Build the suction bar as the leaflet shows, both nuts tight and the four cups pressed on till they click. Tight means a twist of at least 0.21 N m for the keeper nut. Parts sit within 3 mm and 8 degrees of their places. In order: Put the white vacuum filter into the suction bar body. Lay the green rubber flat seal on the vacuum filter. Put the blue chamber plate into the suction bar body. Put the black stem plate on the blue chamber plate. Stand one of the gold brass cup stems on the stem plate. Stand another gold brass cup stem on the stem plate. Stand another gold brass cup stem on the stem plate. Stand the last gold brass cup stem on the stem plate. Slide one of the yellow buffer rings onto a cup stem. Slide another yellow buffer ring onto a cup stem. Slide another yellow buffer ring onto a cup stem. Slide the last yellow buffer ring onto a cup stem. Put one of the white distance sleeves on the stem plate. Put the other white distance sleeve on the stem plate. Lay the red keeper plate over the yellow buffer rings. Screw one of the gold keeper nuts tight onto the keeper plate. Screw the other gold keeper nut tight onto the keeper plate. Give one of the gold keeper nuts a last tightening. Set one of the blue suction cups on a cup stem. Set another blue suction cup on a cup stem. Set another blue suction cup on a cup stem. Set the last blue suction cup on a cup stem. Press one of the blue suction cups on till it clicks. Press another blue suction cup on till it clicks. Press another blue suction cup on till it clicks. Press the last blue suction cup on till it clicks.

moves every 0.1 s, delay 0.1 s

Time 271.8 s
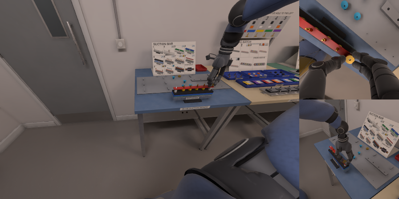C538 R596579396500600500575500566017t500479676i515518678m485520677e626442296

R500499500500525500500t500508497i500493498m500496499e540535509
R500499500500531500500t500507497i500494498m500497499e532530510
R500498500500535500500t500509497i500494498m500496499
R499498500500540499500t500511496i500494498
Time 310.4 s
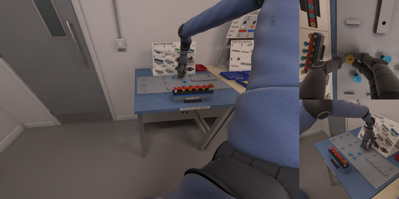C539 R566599469500600500511500401016t500481676i515519678m485519678e600476366

R496482485500489500500
R491482475500479500500e509491488
R488485466500470500500e516493485
R487486461499466500500t500506498m500496499e513489482
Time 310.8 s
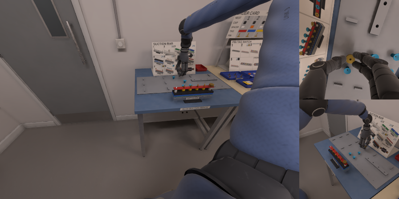C539 R563593461500600501535501406016t500481676i515519678m485519678e602471361

R486486459499464500500i500495498e513490482
R485486458499463500500t500507497i500494498m500495498e516493482
R486486459499463500500e512490482
R486486459499463500500e513493483
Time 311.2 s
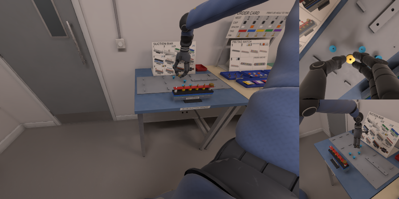C539 R558588444500600501578501438016t500481676i515519678m485519678e610466351

R486486458499463500500t500507498e516498485
R487487458499463500500e513495484
R487486459499464500500e506488482
R485486459498464500500e510494484
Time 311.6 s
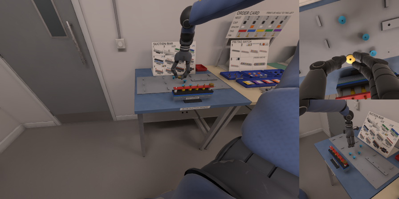C539 R552583427500600501599500489016t500481676i515519678m485519678e617462342

R485486458498464500500e515502488
R487487459499464500500e512499486
R486486459499463500500e506491482
R486486458499463500500e503489481
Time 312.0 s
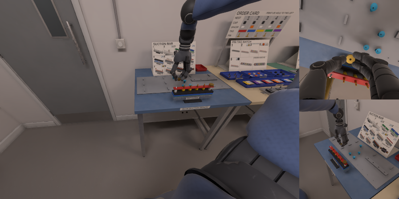C539 R546577409500600501591500542016t500481676i515519678m485519678e622459334

R486486460499464500500e503490481
R487489464499468500500e503492484
R489493469499473500500
R493498479499481500500
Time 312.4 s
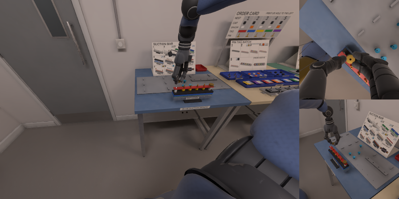C538 R541573393500600501558499581016t500481676i515519678m485519678e623454325

R496502487499489500500
R497502494499495500500
R498500497
hold
